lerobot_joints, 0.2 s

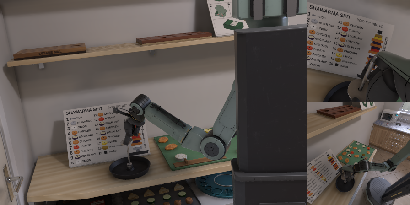R joints -70 20 101 -25 -87 65, 359 569 1032, -4 35 -93, 100 10 0, 32, tips 21 21 132, 21 91 132, 8 55 76, -13 51 67. Torso joints 748. Base. Camera -1034 226 1617, 95 13 -28, 11 -99 -9
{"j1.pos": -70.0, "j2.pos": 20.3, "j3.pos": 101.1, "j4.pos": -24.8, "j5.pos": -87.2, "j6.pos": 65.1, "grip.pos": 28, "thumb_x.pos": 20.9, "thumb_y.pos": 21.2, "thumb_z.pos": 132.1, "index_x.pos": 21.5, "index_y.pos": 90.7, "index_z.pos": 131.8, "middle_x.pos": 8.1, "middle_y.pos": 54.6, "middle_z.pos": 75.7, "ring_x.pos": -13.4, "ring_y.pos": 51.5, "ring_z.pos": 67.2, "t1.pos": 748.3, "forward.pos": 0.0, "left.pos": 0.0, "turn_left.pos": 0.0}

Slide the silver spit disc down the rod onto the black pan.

{"j1.pos": -70.1, "j2.pos": 17.6, "j3.pos": 95.9, "j4.pos": -25.3, "j5.pos": -79.9, "j6.pos": 68.6, "grip.pos": 15, "thumb_x.pos": 20.9, "thumb_y.pos": 29.5, "thumb_z.pos": 130.2, "index_x.pos": 22.7, "index_y.pos": 82.0, "index_z.pos": 129.2, "middle_x.pos": 8.2, "middle_y.pos": 53.8, "middle_z.pos": 76.4, "ring_x.pos": -13.3, "ring_y.pos": 50.6, "ring_z.pos": 67.8, "t1.pos": 748.4, "forward.pos": -0.2, "left.pos": 0.0, "turn_left.pos": 0.0}
